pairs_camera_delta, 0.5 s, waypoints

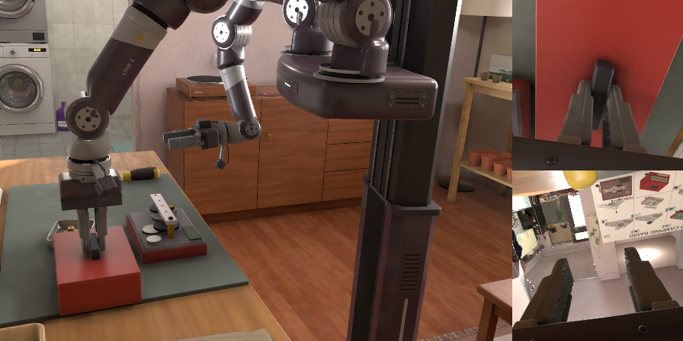R -231 -81 1418, -93 16 -33, 36 30 -88, 54. L -278 123 897, -5 95 31, -93 7 -37, 15. Base. Camera 1331, 4 -95 -31

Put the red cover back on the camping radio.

R: position x=-1 y=+0 z=+0 rotation rx=-0.1 ry=-0.2 rz=+0.2 | L: position x=+10 y=-79 z=-15 rotation rx=-0.1 ry=-0.1 rz=+0.2 grip=-15 | base forward=+0 left=+0 turn_left=+0.0
